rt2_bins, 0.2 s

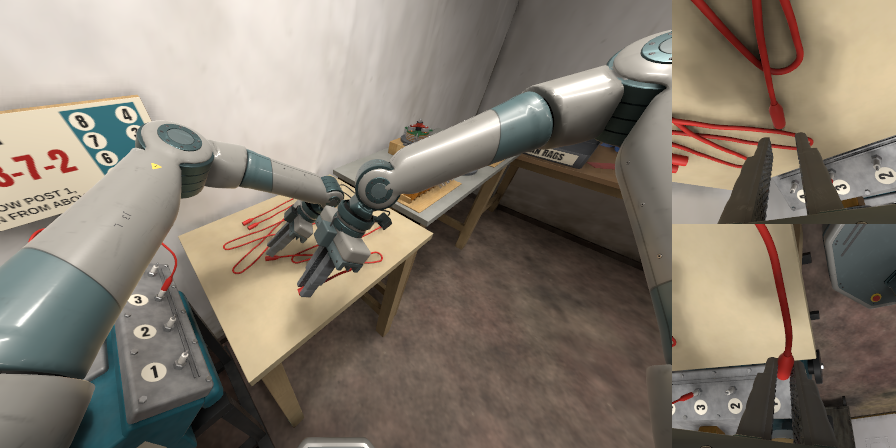R 421 62 162, -18 50 -84, -94 -34 0, 14. L 633 197 56, -11 69 -72, -99 -15 0, 25. Base. Head 0 40. Camera 141 -1 573, 76 0 -65, 0 -100 0

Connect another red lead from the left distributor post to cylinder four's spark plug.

0 128 128 128 128 128 128 255 128 131 114 126 128 129 205 128 128 128 128 128
